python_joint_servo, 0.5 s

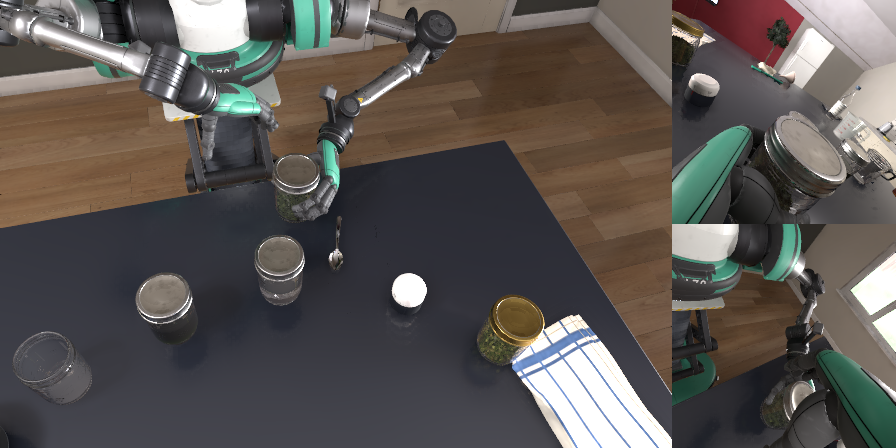R joints 143 29 -117 90 -17 76 106, 412 -10 237, 1 1 -100, -51 86 0, 96, tips 15 -12 123, 21 106 124, 4 106 126, -12 107 121, -28 104 102. L joints 37 76 -47 141 7 -28 144, 456 76 104, 27 -91 -31, -96 -29 0, 66, tips 17 -4 124, 21 -84 125, 4 -86 125, -12 -88 122, -27 -87 109. Torso joints 224. Camera 1085 -60 887, -56 21 -80, 28 96 6
right.servo_j([2.498, 0.499, -2.035, 1.572, -0.290, 1.323, 1.845])
right.gripper.move(0.096)
right.move_thumb(0.015, -0.012, 0.123)
right.move_index(0.021, 0.106, 0.124)
right.move_middle(0.004, 0.106, 0.126)
right.move_ring(-0.012, 0.107, 0.121)
right.move_little(-0.028, 0.104, 0.102)
left.servo_j([0.639, 1.322, -0.820, 2.464, 0.121, -0.491, 2.508])
left.gripper.move(0.066)
left.move_thumb(0.017, -0.004, 0.124)
left.move_index(0.021, -0.084, 0.125)
left.move_middle(0.004, -0.086, 0.125)
left.move_ring(-0.012, -0.088, 0.122)
left.move_little(-0.027, -0.087, 0.109)
torso.move(0.224)

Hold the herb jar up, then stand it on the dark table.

right.servo_j([2.500, 0.510, -1.958, 1.514, -0.404, 1.642, 1.406])
right.move_ring(-0.012, 0.107, 0.122)
right.move_little(-0.028, 0.105, 0.102)
left.servo_j([0.585, 1.399, -0.702, 2.327, 0.034, -0.629, 2.722])
left.gripper.move(0.051)
left.move_thumb(0.017, -0.047, 0.117)
left.move_index(0.021, -0.059, 0.122)
left.move_middle(0.004, -0.072, 0.122)
left.move_ring(-0.012, -0.082, 0.121)
left.move_little(-0.027, -0.083, 0.110)
